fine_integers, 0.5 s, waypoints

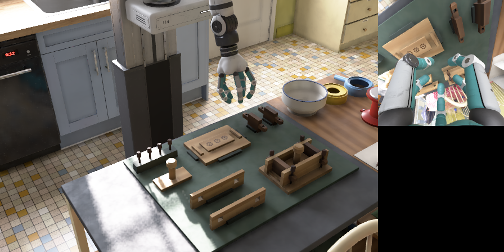R 507 17 195, 32 2 -95, 94 14 32, 56, tips 0 -36 147, 34 -11 147, 21 29 146, -21 29 146, -34 -11 146. Base. Camera 1451 -829 956, -68 46 -57, 57 82 -2
50696,1695,19540,18915,21817,3282,5632,0,-3631,14686,3431,-1117,14694,2110,2928,14649,-2116,2923,14650,-3379,-1084,14648,0,0,0

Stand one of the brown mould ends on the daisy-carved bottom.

52102,6350,19256,24334,16272,6268,5607,0,-3626,14689,3466,-1131,14704,2070,2959,14690,-2078,2954,14691,-3472,-1119,14690,0,0,0
